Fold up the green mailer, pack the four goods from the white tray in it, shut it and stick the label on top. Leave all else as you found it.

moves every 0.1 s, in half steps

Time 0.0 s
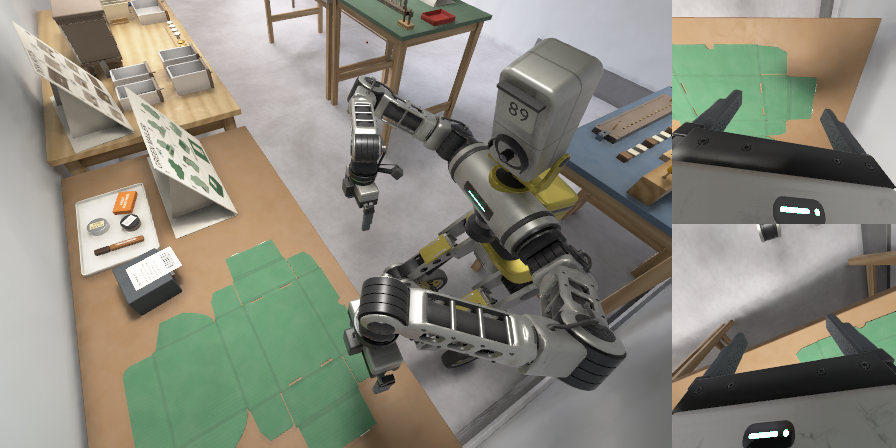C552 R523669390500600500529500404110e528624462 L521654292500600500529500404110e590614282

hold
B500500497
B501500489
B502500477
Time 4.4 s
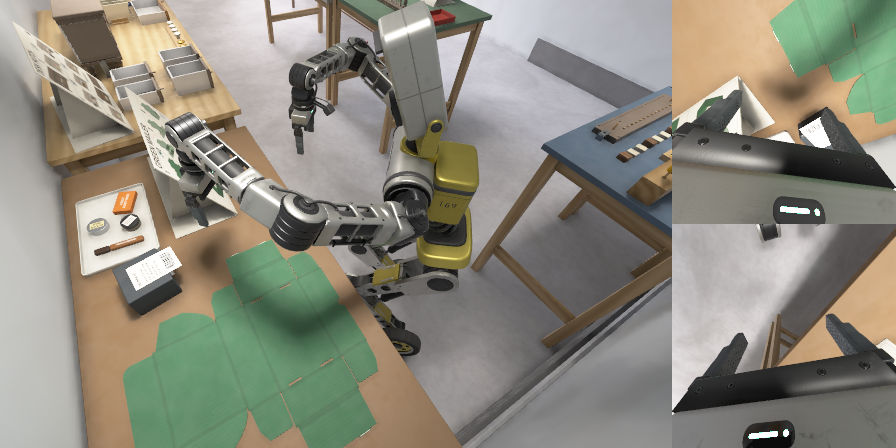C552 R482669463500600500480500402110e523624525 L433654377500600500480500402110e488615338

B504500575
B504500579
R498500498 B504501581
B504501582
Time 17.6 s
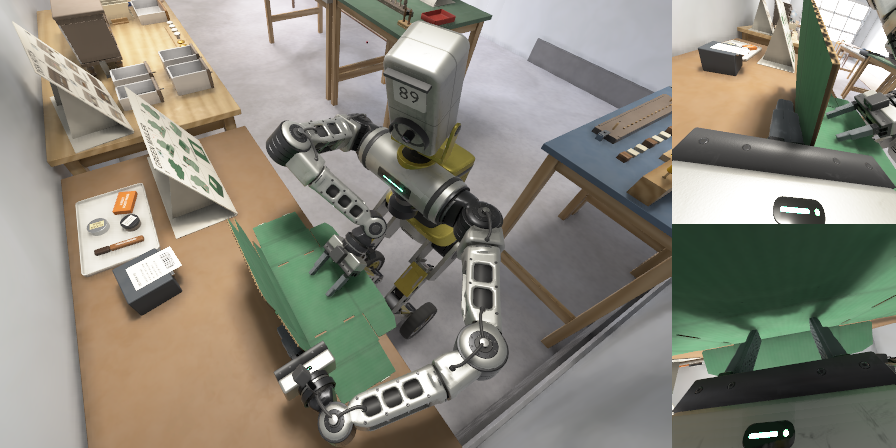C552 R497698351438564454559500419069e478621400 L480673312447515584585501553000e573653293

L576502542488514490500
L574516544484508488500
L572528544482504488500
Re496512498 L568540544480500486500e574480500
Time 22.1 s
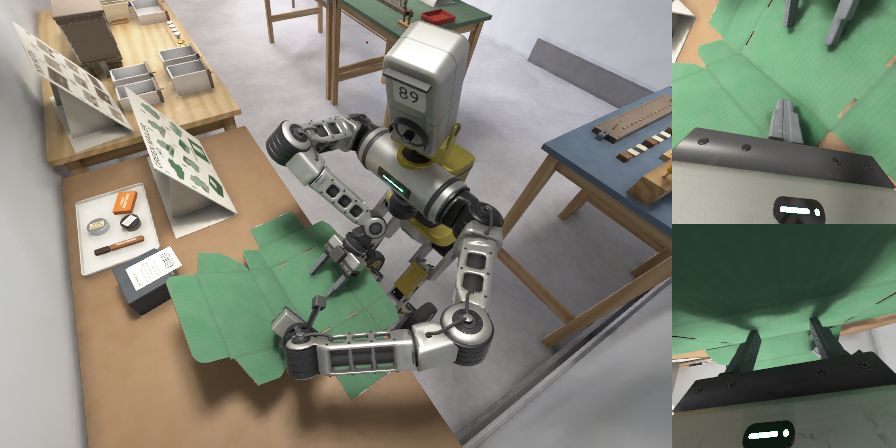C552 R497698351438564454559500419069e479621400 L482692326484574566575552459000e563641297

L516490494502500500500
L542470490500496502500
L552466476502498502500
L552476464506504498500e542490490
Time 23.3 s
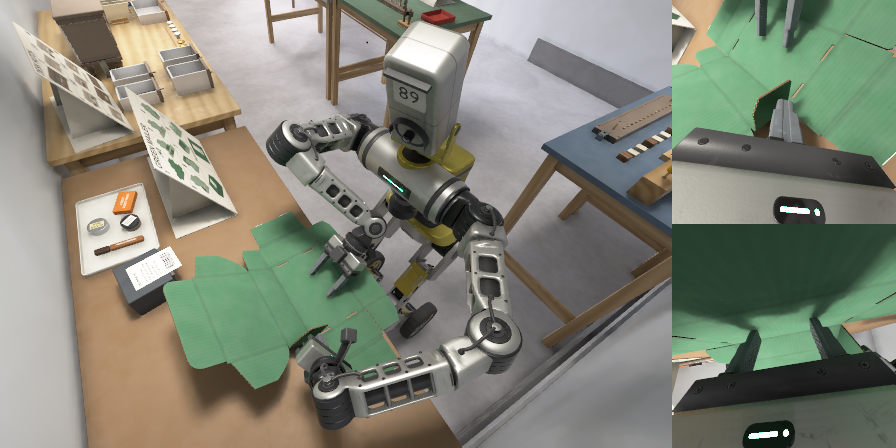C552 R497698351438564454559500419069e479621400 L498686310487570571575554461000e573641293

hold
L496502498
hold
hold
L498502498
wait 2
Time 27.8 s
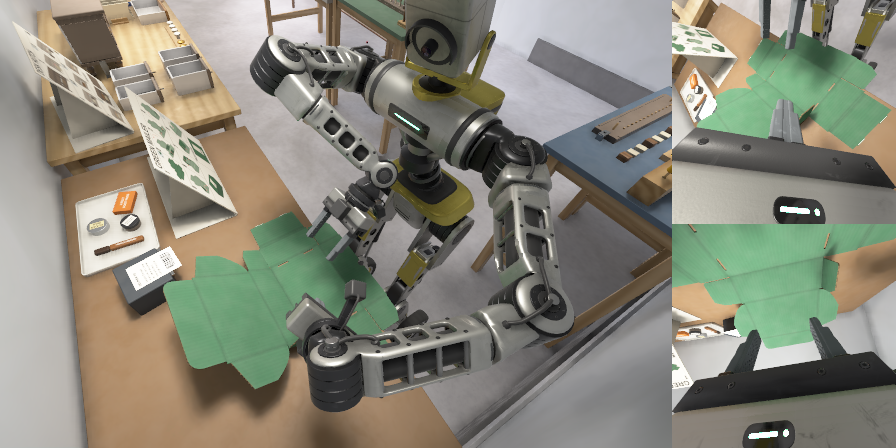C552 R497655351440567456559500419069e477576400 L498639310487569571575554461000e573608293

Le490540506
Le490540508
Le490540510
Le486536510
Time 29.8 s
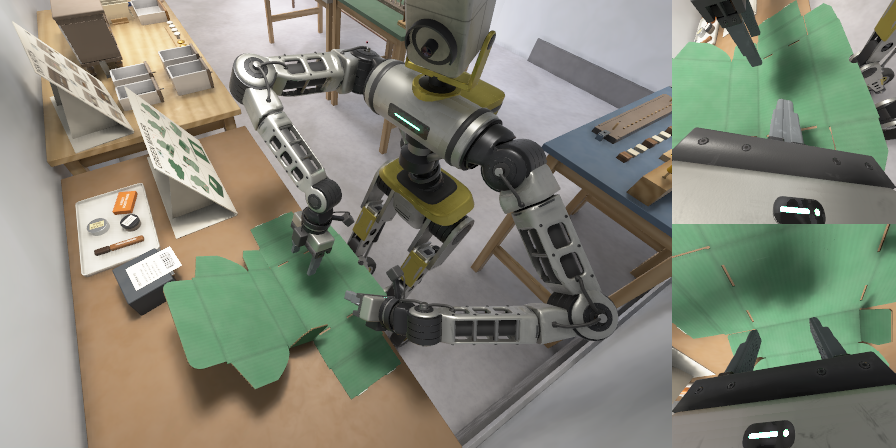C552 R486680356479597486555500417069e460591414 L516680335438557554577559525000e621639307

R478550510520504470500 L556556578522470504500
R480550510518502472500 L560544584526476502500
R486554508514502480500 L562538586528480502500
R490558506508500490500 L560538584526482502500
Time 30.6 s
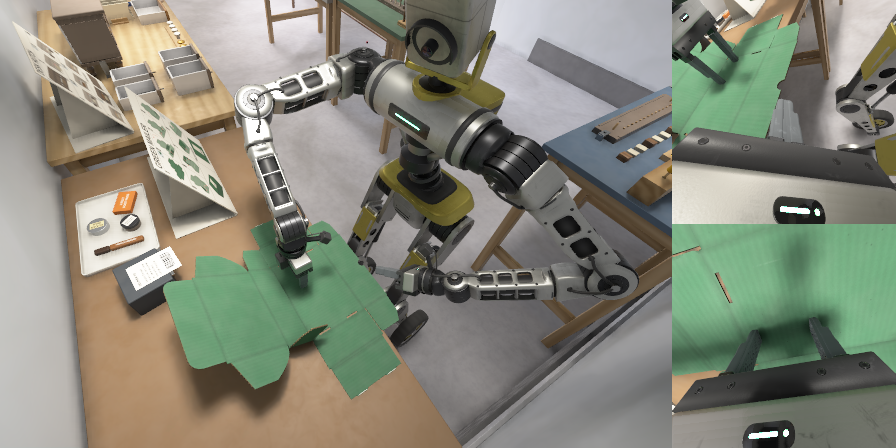C552 R481700359500600500553500415068e458608416 L538699362421543544561561550000e644641329

R500524502500500500503 L502524490468506510500
R500524502500500500503 L500510494488502504500
R500524502500500500503
hold
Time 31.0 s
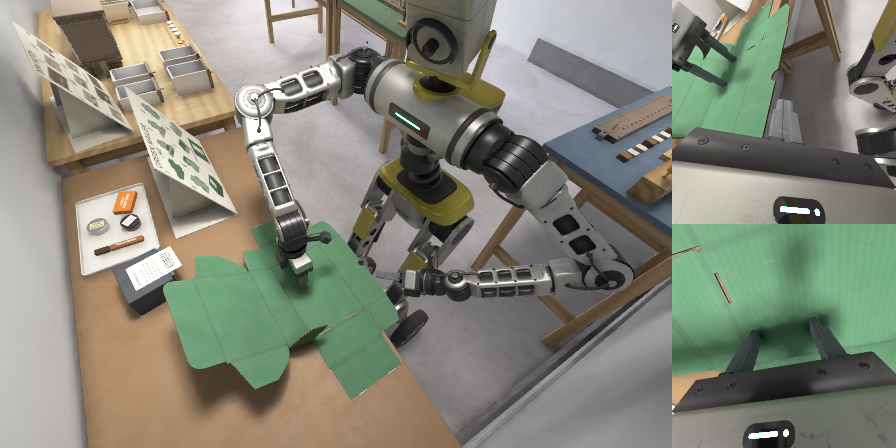C552 R481700359500600500553500415069e458608416 L538702361419544539558571539000e645643332

hold
hold
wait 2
L498498498
hold
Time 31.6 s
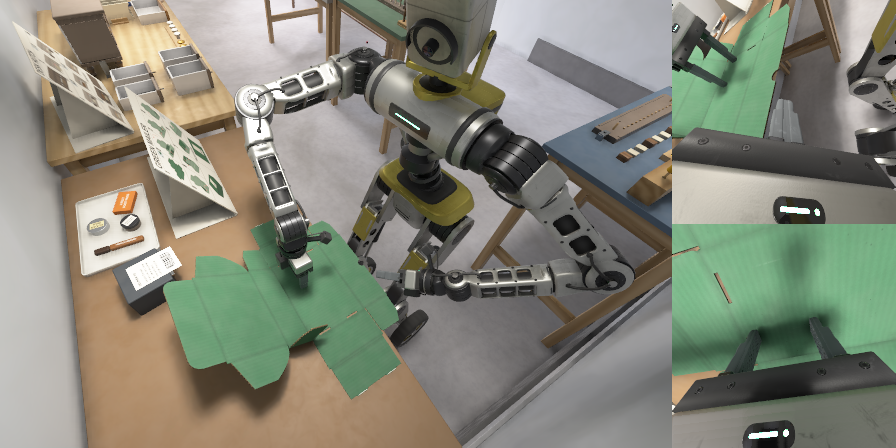C552 R481700359500600500553500415069e458608416 L538702361419544539558571539000e645642332

hold
hold
L484516490
L472530482
L472522482
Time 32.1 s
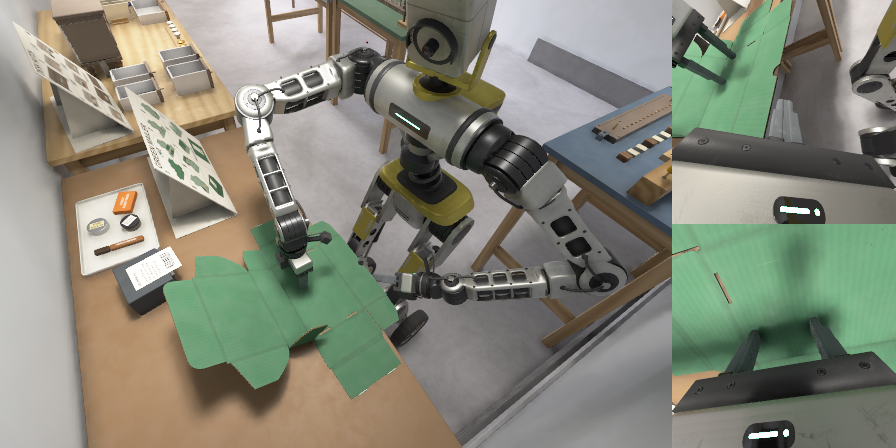C552 R481700359500600500553500415069e458608416 L535705360419544539558571539000e642646333

L480502486
L488482490
L488466490
L486458490
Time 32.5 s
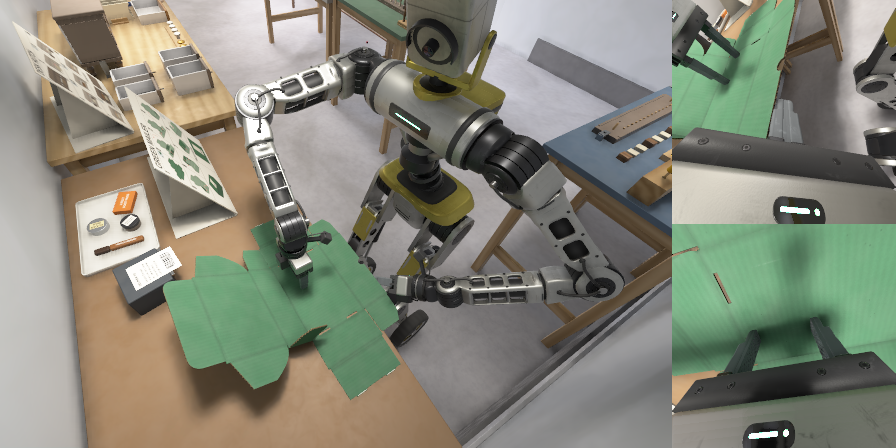C552 R481700358500600500553500415071e458608416 L532702358420545539558571539000e640645328

L480456488
L476458484
L472462482500500500500
L474470484494504496500
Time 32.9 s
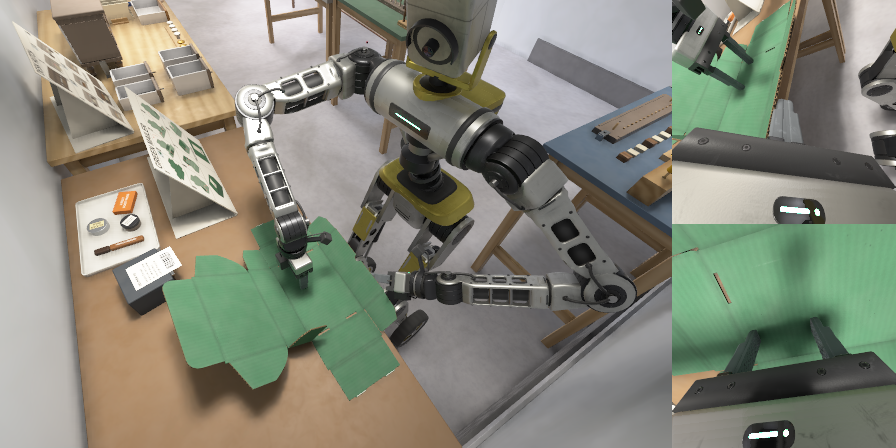C552 R481700358500600500552500415071e458608416 L529694355420545539559571539000e637640320

L476478486488508492500
L470476482484512490500
L462472476480514490500
L456474472478516488500
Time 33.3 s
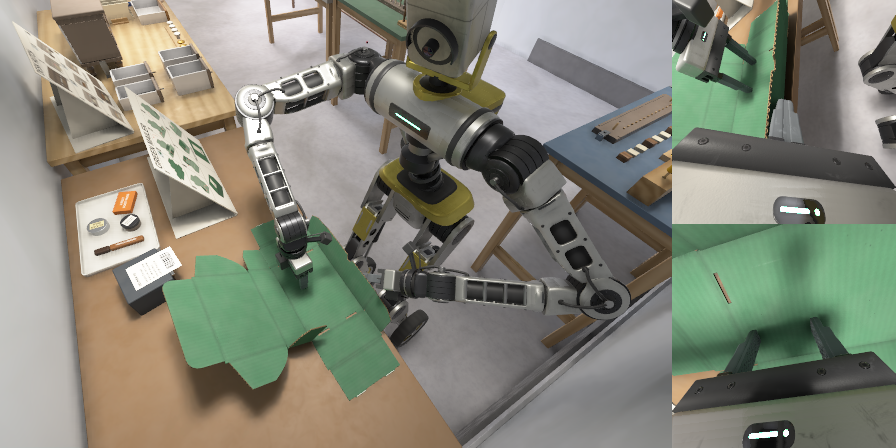C552 R481700358500600500552500415071e458608416 L524690352427555540567570526000e633642318

L452480470476516488500
L450492470476518490500
L450504470476518490500
L456514472482514492500
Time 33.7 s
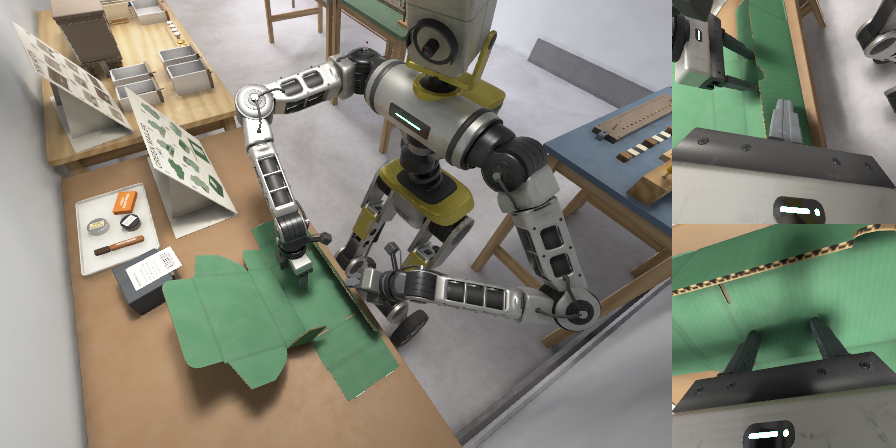C552 R481700358500600500552500415071e459608416 L515689346438569538575565505000e620649314

L464522476488510496500
L476526484
L486520490
L498502498
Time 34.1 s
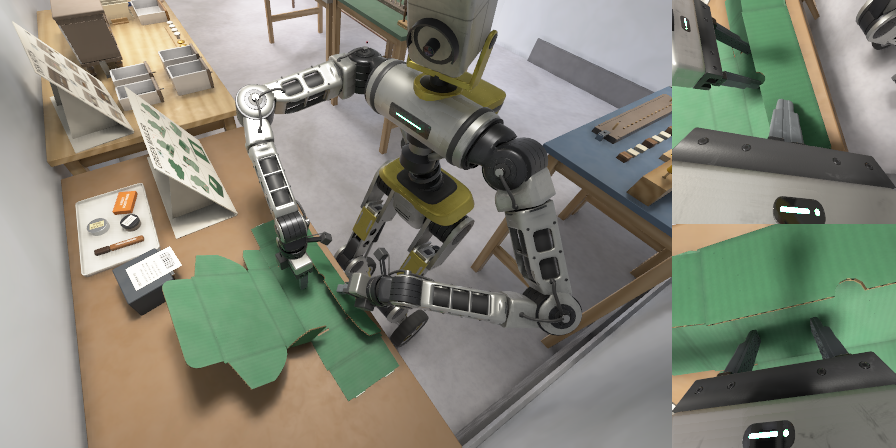C552 R481700358499600499552500415071e459608415 L510691344441571538576564498000e614652314

L512486506
L530480518
L546482528
L552498534
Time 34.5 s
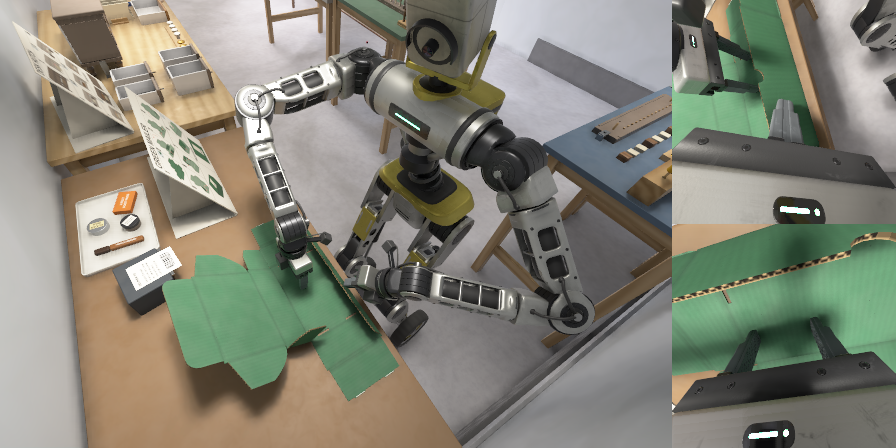C552 R481700358500600500552500415071e459608415 L516688347441572537576564498000e620648313

L552512528
L560520496
L570522460
L572520434500502498500
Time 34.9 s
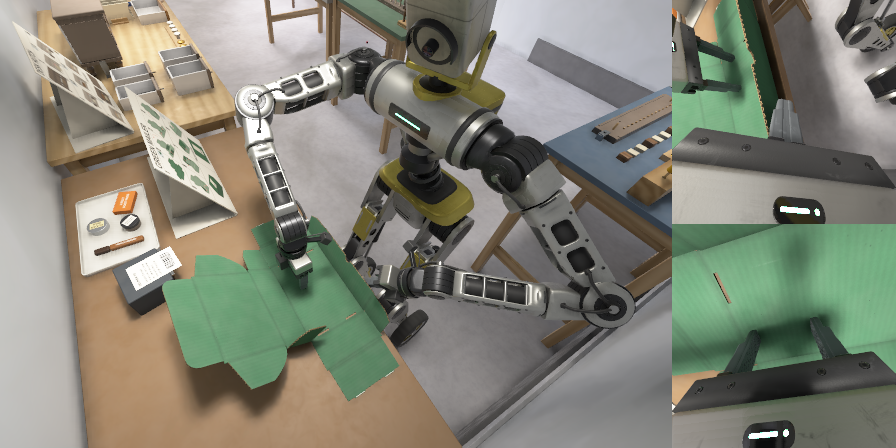C552 R481700358500600500552500415071e459608415 L530691347441572537576564498000e631635311

L562516424500506500500
L546516428502514502500e512434484
L532514438504522504500e508484502
L526512448506528506500e508518512
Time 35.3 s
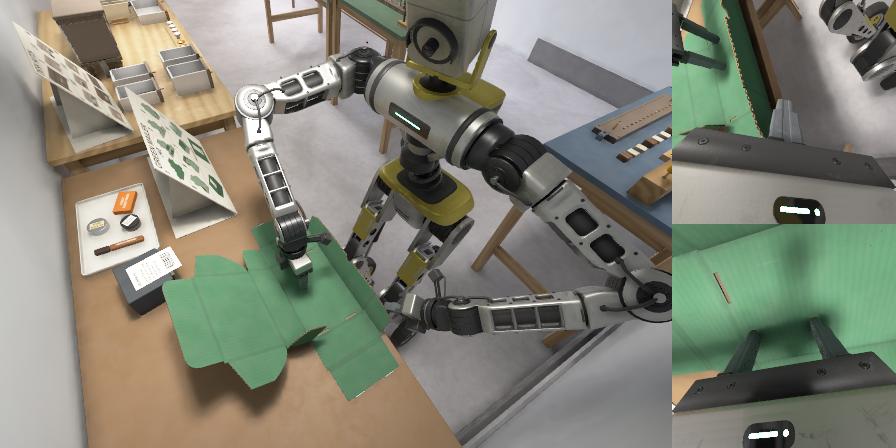C552 R481700358500600500552500415071e459608415 L541694331444571543575565491000e635621308

L516506466504520506500e506522512
Le504510506
hold
hold
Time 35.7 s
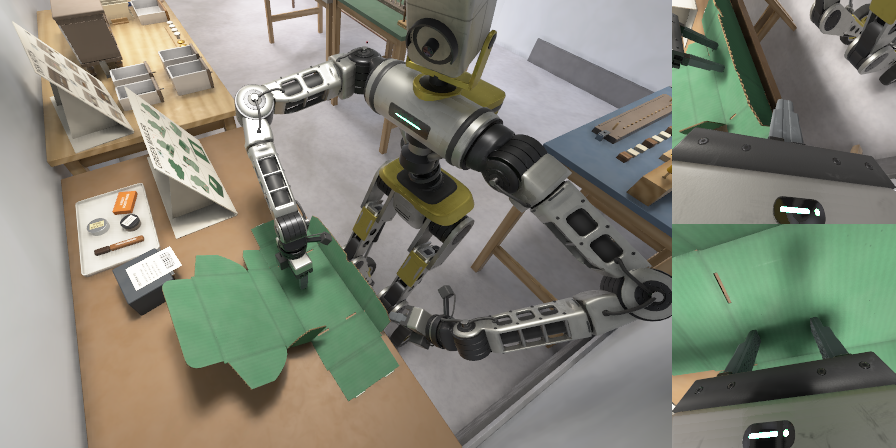C552 R481700358500600500552500415071e459608415 L543695327446568549572568486000e636623309

hold
hold
L500502500
L500504500
hold
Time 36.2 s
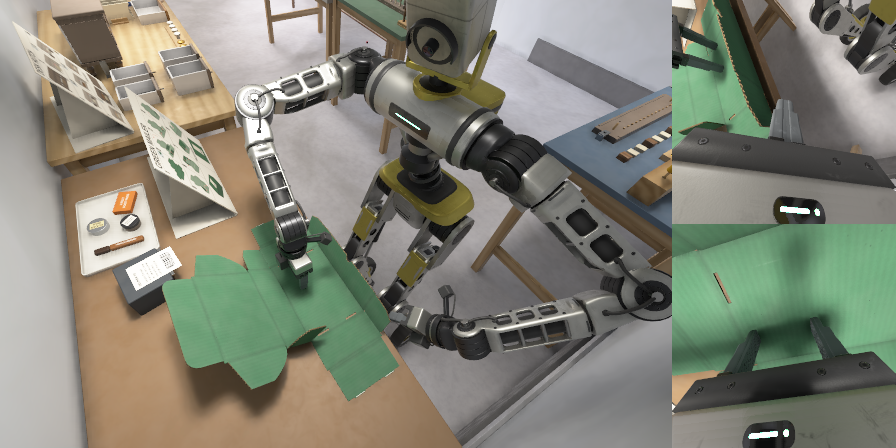C552 R481700358500600500552500415071e459608415 L543695327446568549572568486000e636623309

hold
hold
L488498496500506498500
L474492490500514494500
L456488482500512494500
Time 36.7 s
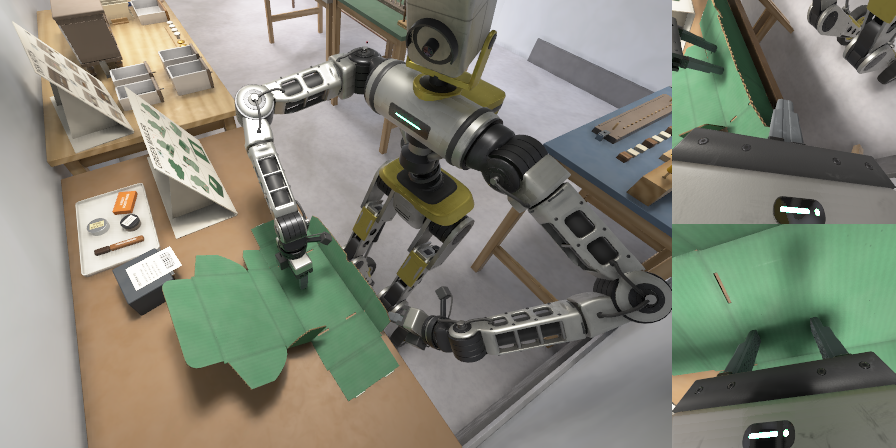C552 R481700358500600500552500415071e459608415 L541694327449569552573566482000e633628309

L444486480500508496500
L436482482502506498500
L430480488502504498500
L430482506500506496500
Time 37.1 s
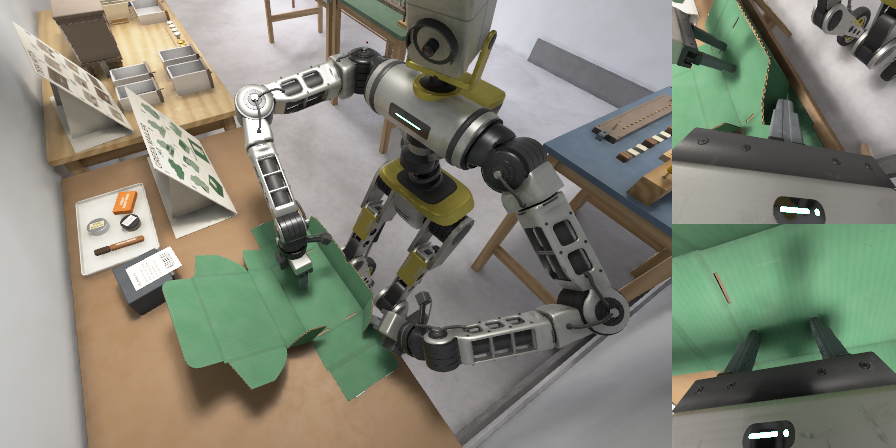C552 R481700358500600500552500415071e459608415 L528691323454570555573565479000e622639308

L434486524498510494500
L442490544498510496500
L454494558498508496500
L474502568
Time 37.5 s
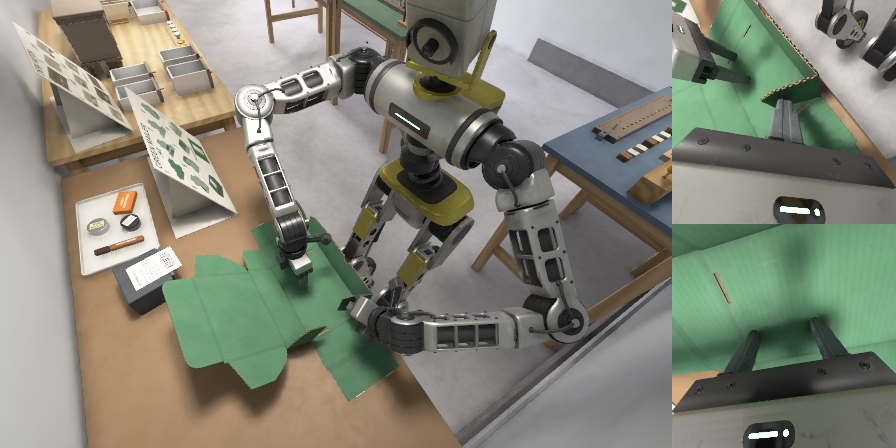C552 R481700358500600500552500415071e459608415 L516688332461572557574562473000e609646307

L492508570
L508516564498496502500
L516518554496494502500
L516514536498494504500
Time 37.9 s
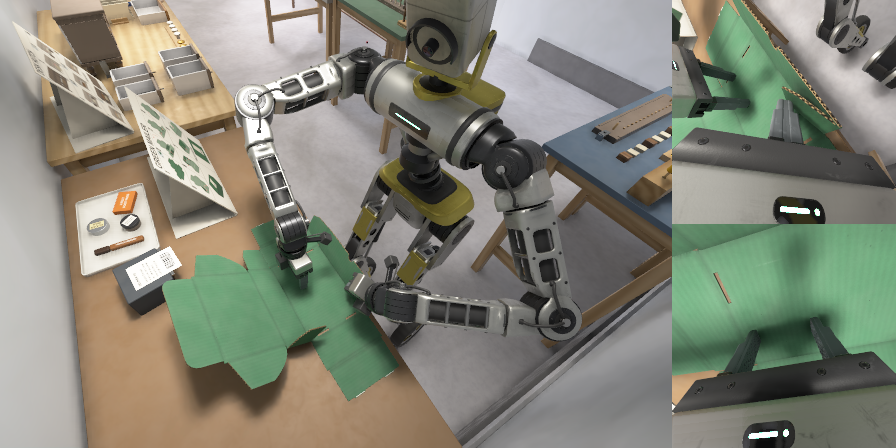C552 R481700358500600500552500415071e459608415 L517691346459573554574561473000e611649310

L508506512500494504500
L492494480502498500500
L480482452502502498500
L486480434502498500500
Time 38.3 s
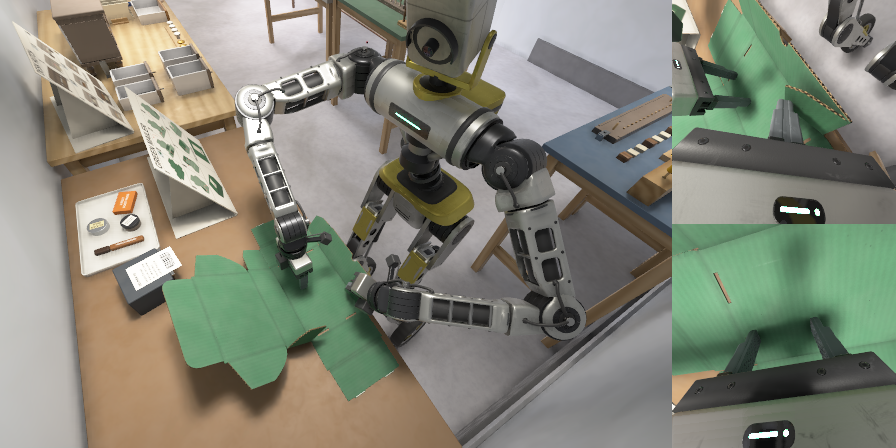C552 R481700358500600500552500415071e459608415 L516689343457573554574562475000e611648309

L502484432502494504500
L516492438502490506500
L524498448502486506500
L530500460500490504500
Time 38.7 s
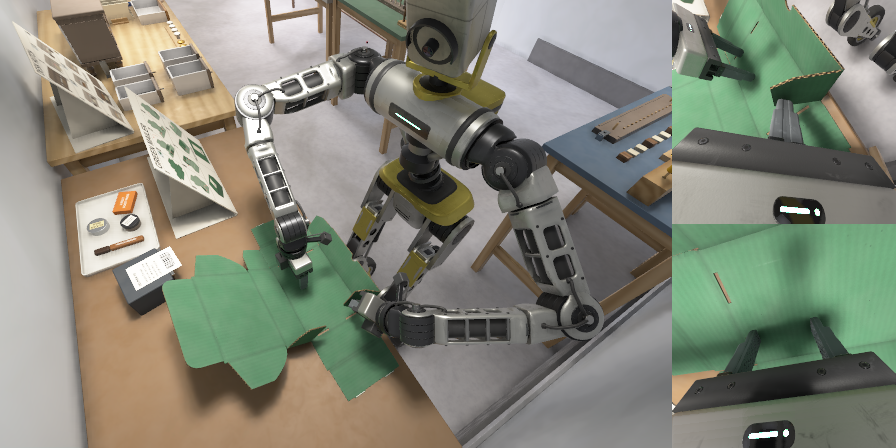C552 R481700358500600500552500415071e459608415 L518687331452570552573565480000e617642308

L532500470
L520502482
hold
L500502498
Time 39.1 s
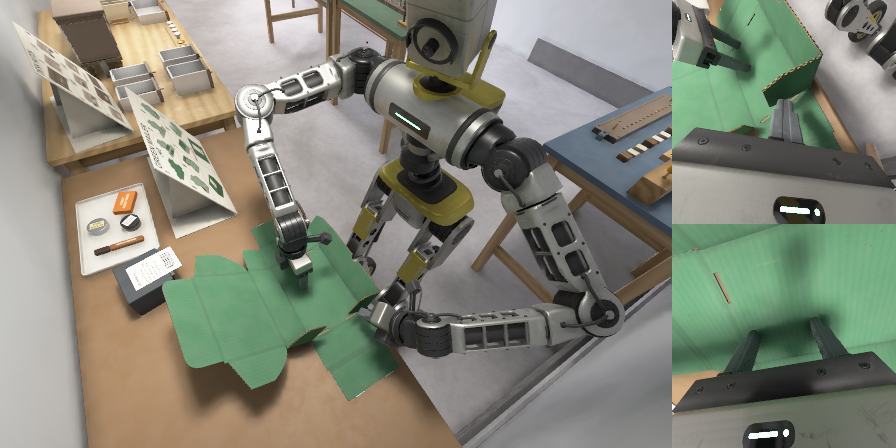C552 R481700358500600500552500415071e459608415 L523687326449570550573566482000e622638307

hold
hold
L482482488492490478528
L466462474482478456540
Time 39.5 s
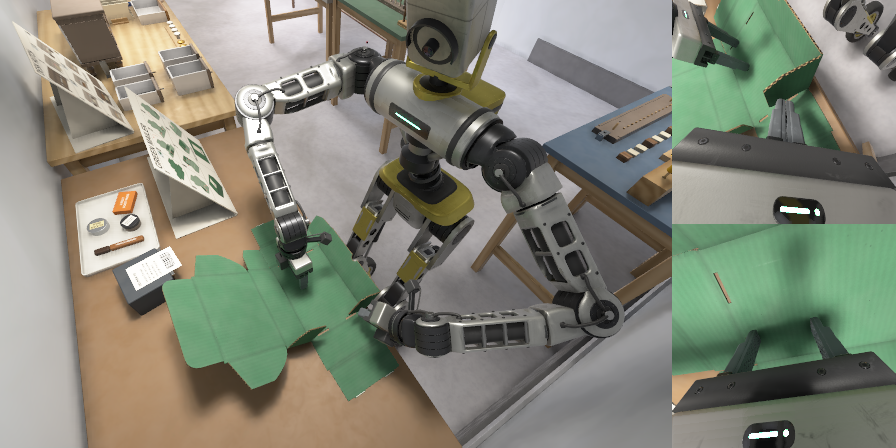C552 R481700358500600500552500415071e459608416 L522685325452574548577561482015e620638306

L458452466476472448540
L460458466476472448535
L456466468480468450500
L452476474484464450511
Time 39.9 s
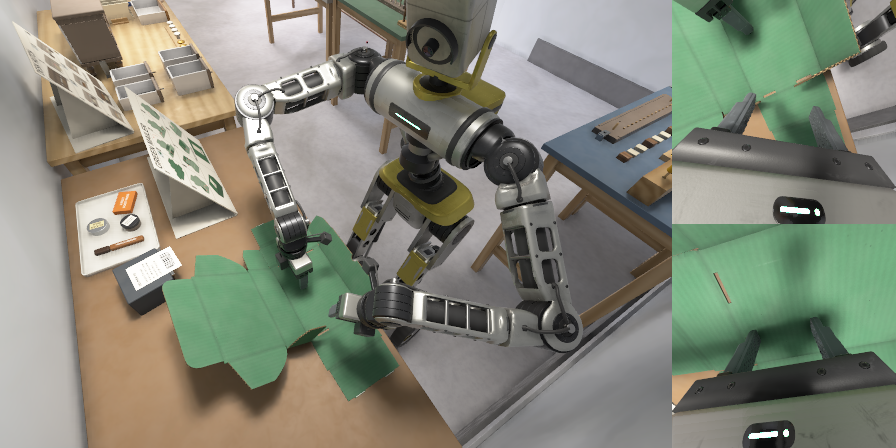C552 R481700358500600500552500415071e459608415 L514676318477594525596526494075e597639300

L450488480490460452500
L448496484494458454511e384474500
L446502486494456456500e388452500
L444504486494456458511e390442506
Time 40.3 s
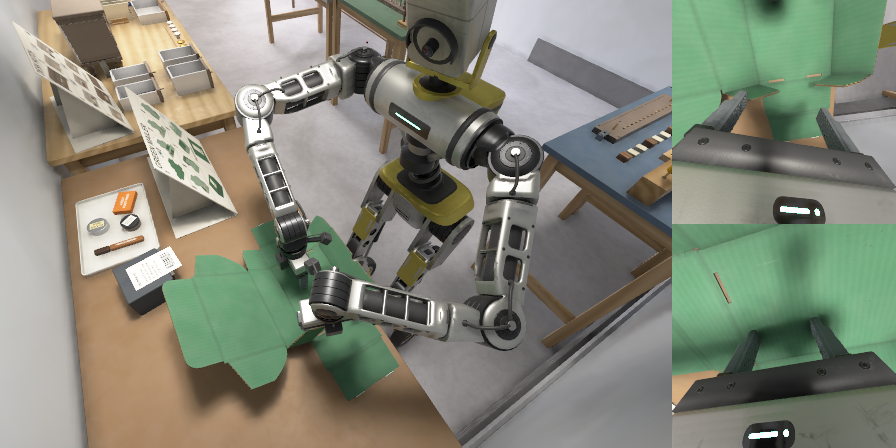C552 R481700358500600500552500415071e459608415 L503674315505599516597492524098e570634300

L444506486494456458500e392442520
L448506486494460462500e396442530
L466502492496476478500e436464524
Le480488508
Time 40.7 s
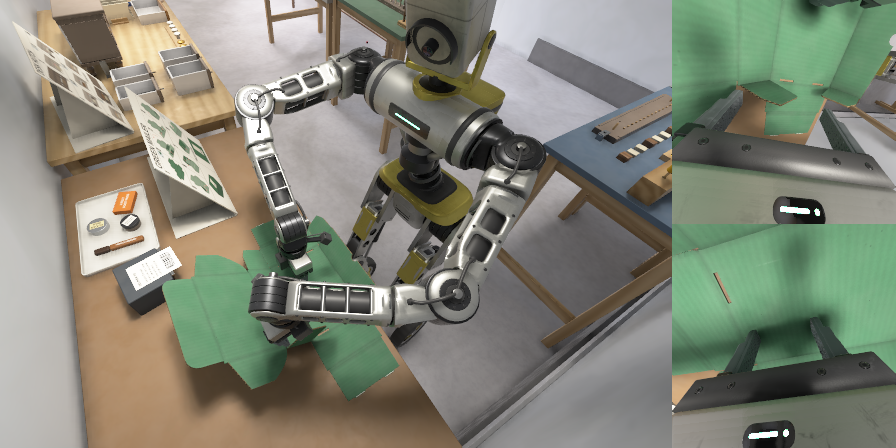C552 R481700358500600500552500415071e459608415 L492675313526595516582470549109e550623306

L500504498500498500500
hold
hold
L498502498
hold
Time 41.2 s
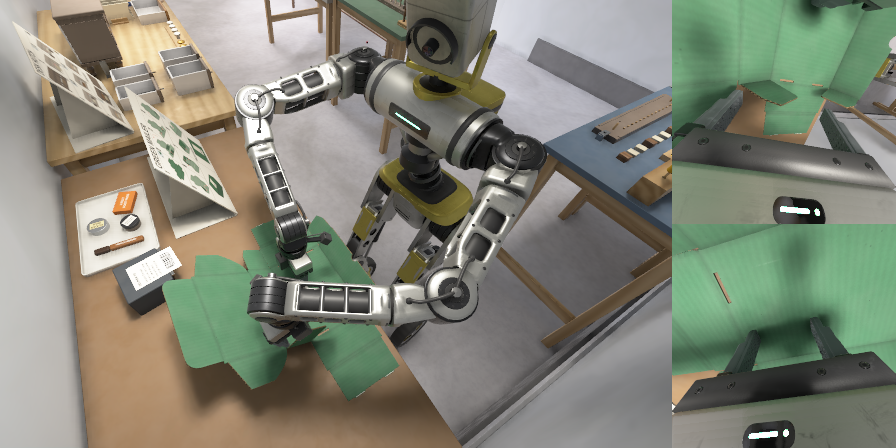C552 R481700358500600500552500415071e459608415 L493675313526595516581470550109e550623306

L504508502
L516516508e516498488
L530520514498502502500e536496478
L538512522494502508500
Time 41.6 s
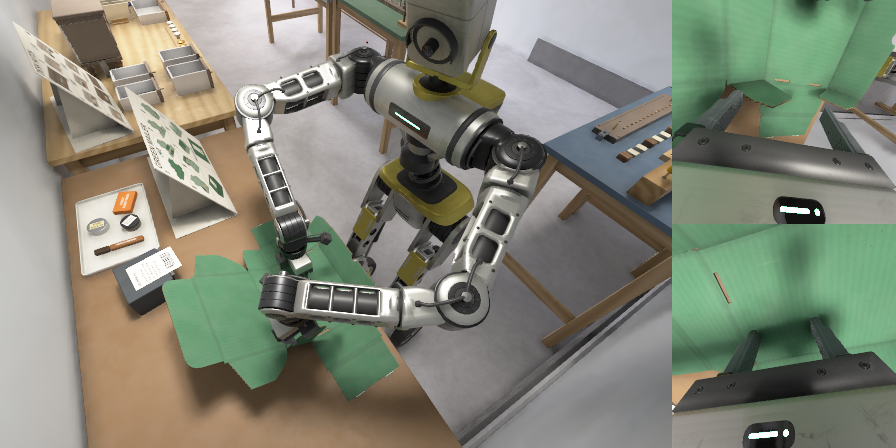C552 R481700358500600500552500415071e459608415 L497678315524596515582472549109e554622303

L542508526492500512500
L542508526492500514500
L542514526496500510500
L542516526498500506500
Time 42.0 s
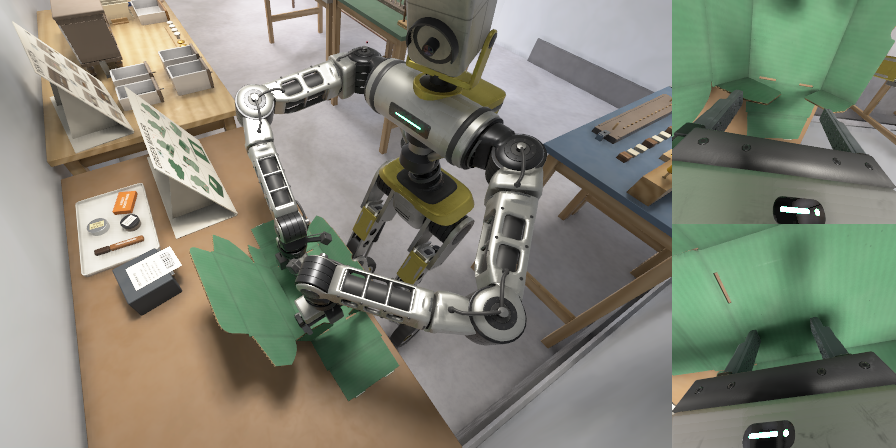C552 R481700358500600500552500415071e459608415 L505678320514599509584483551108e567624298

L540516524502500498500
L538516522506500490500
L528518518504500492500
L516522508498500504500
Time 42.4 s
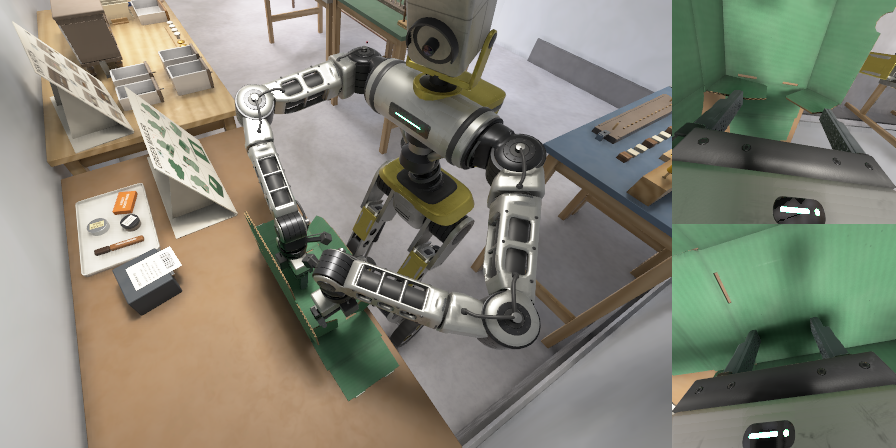C552 R481700358500600500552500415071e459608415 L513680325515598509584482551108e573625296

L502524500494500510486
L492524494
L484528492500500500467
L482530488498500502500
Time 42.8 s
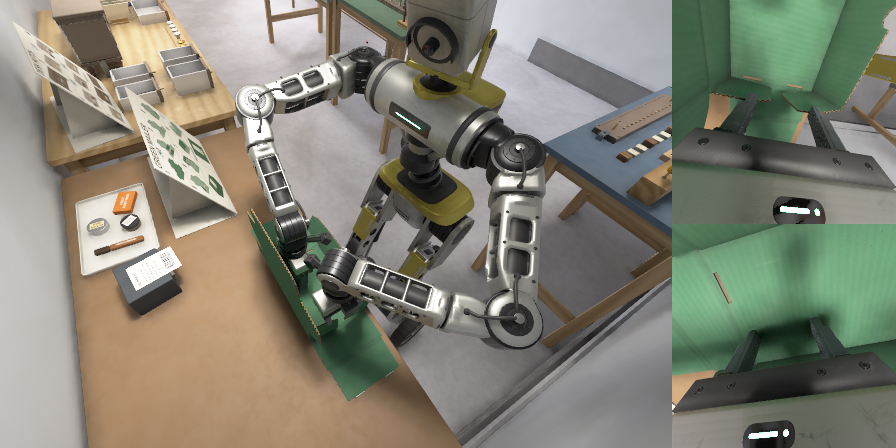C552 R481700358499600499552500415071e459608415 L512682324510599506585488551072e574626296

L480530488494500510484
L478534486488500518500
L482528490488500518500
L488530494
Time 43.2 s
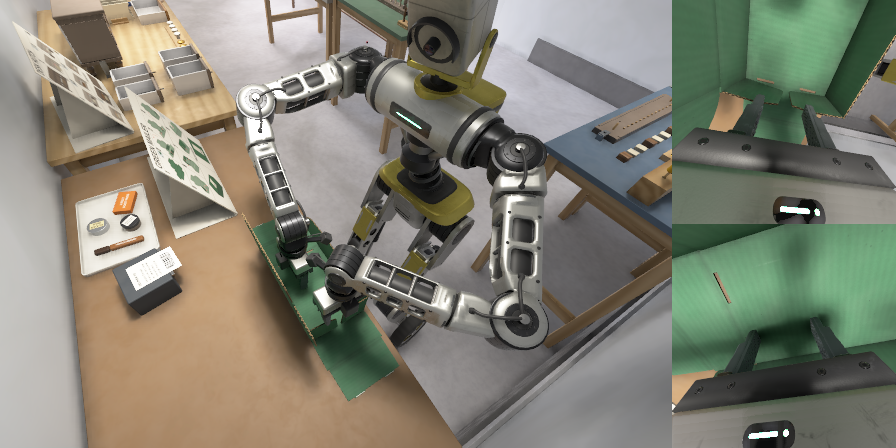C552 R481700358499600499552500415071e459608415 L509682323498600498585503552054e576626296

hold
hold
L496530496
L498532496504502498489
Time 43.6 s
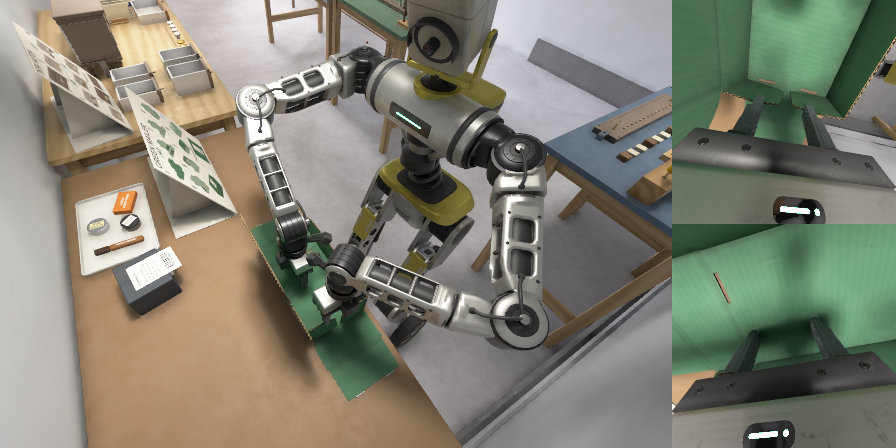C552 R481700358499600499552500415071e459608415 L509682323497600498585504552054e576626296

L498534498
L500536498502500496500
hold
hold
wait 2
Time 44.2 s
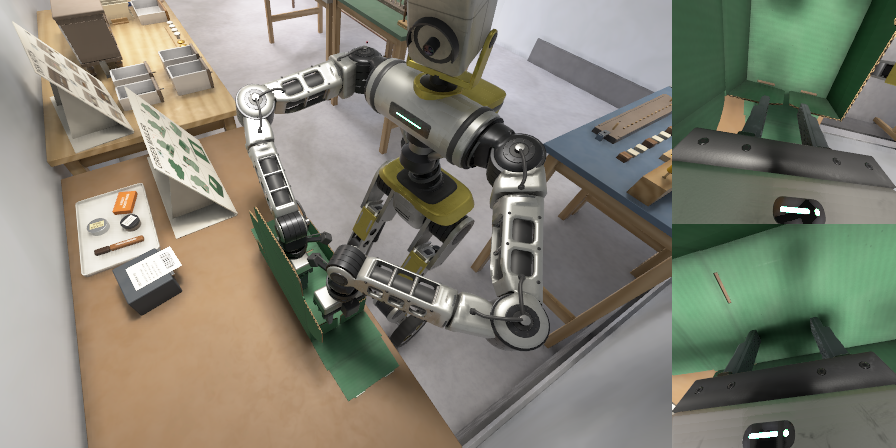C552 R481700358499600499552500415071e459608415 L509684323496600498585504552040e577626296

R492478520490500492481
R484432534476500488461e454446588 Le498512504
R472402538462504486500
R464408548458506486479
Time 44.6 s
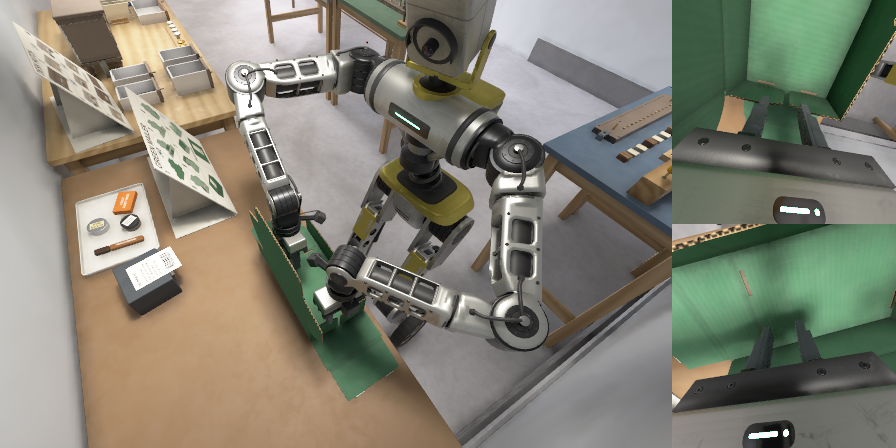C552 R478688364505598484551483416032e451599432 L509684323496600498585504552040e577627296

R450424556450508488500
R436440558442508490489
R420468546444508490500
R408494526450510488500
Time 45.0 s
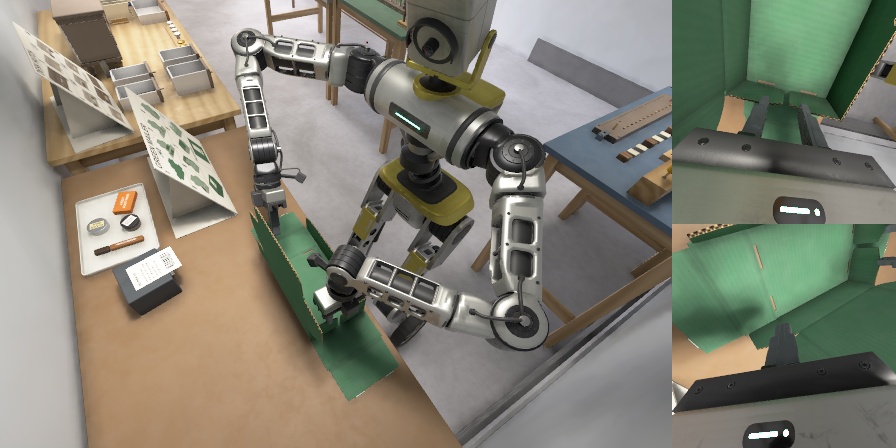C552 R468675375510586450545452425000e450600471 L509684323496600498585504552040e577627296

R402524500460508490500
R408546482470506492500
R440564478484504496500
R480572484 L500528496
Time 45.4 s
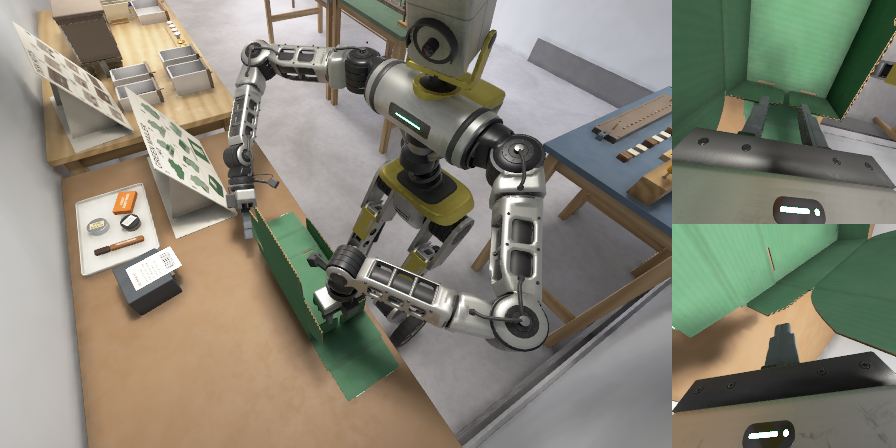C552 R448683375512569428536430439000e453611477 L509684323496600498585504552040e577627296

R506558490
R516538496500500500500
R534522506e496490492
R550514514e494472496
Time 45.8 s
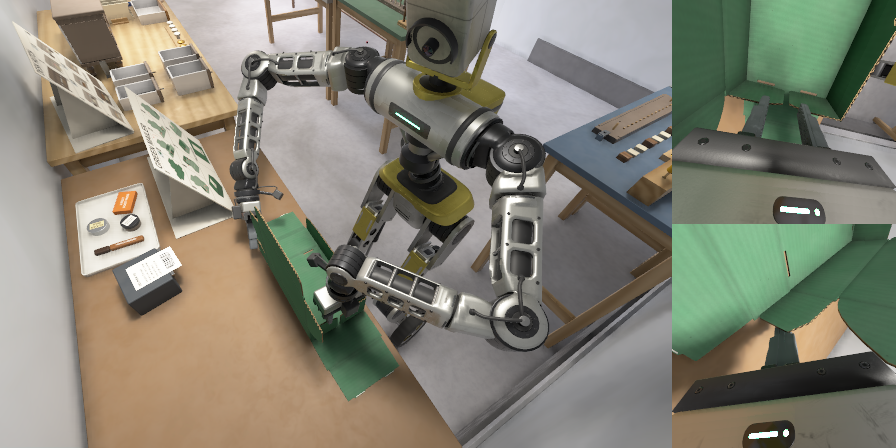C552 R452692375511568428537429439000e452615474 L509684323496600498585504552040e577627296

R552506514e494470494
R552506508e502500506
R544504504e512530524
R546504496e518552530
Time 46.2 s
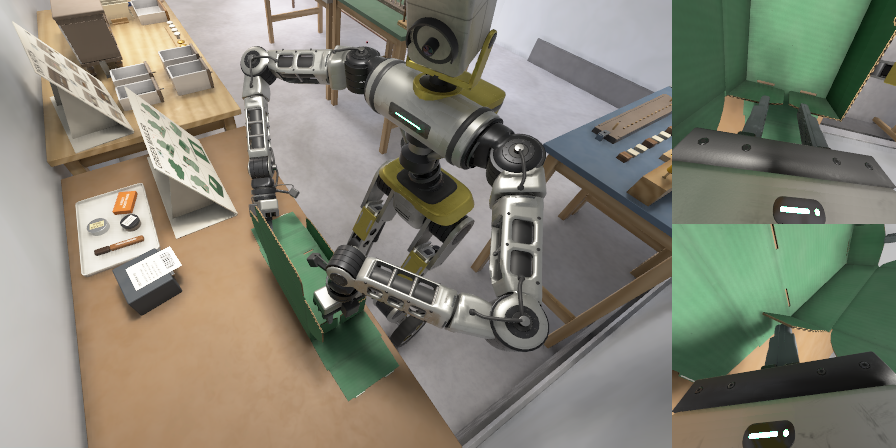C552 R463692377511568428537429439000e453614476 L509684323496600499585504552040e577627296

R556502482500502502500e522566522
R558502466498506504500
R548502450496508506500
R534500436494508508500
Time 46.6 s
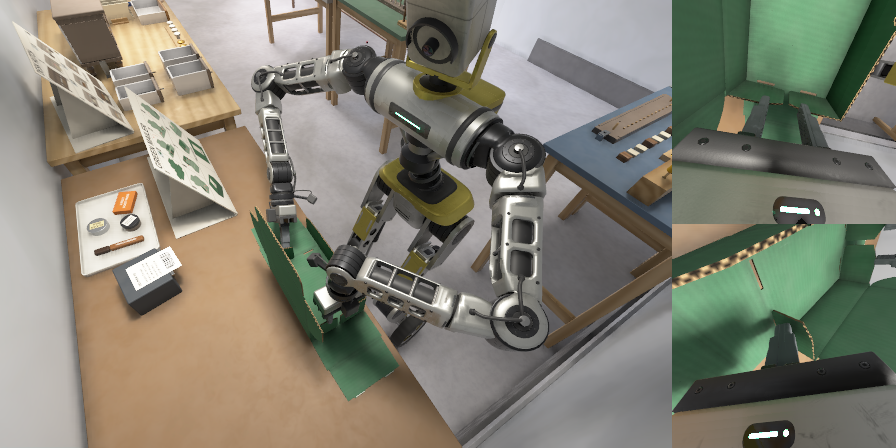C552 R474692371507568427536430439000e457629477 L509684323496600499585504552040e577627296

R518500428494508508500
R500502430496508506500
R486502438498506504500
R482502452
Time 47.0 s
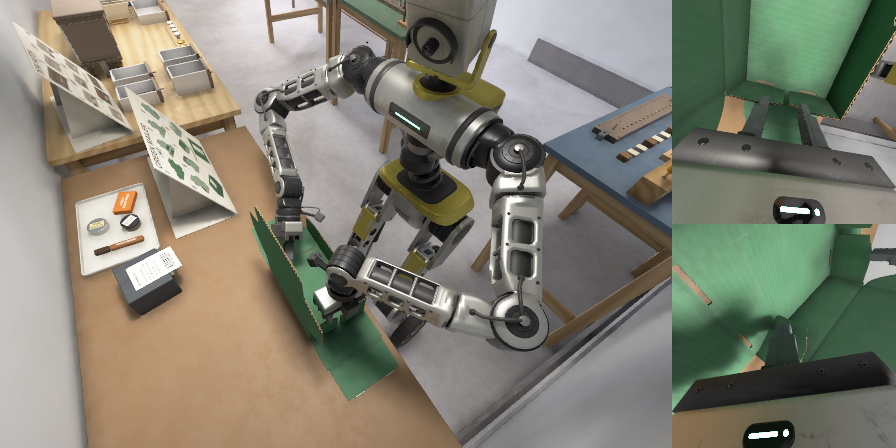C552 R475692357499565424536430439000e459638466 L509684323496600499585504552040e577627296

R486502472
R496502498
R510504530500498498500
R516504554502496496500
